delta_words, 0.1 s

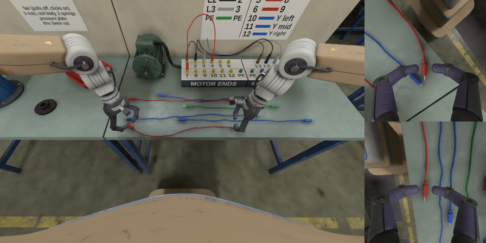R 217 514 321, -20 98 2, 12 1 99, 22, tips 0 -20 130, 0 19 131. L -214 516 312, 16 98 -13, -63 0 -78, 22, tips 0 20 130, 0 -19 131. Base. Head 0 57. Camera 562, 0 84 54, 100 0 0

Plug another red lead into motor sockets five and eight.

R right 2 down 20 tipnear 1 tipright 8 open 1t500499500i500500500 L down 19 away 3 tipaway 5 tipleft 6 open 1t500501500i500500500
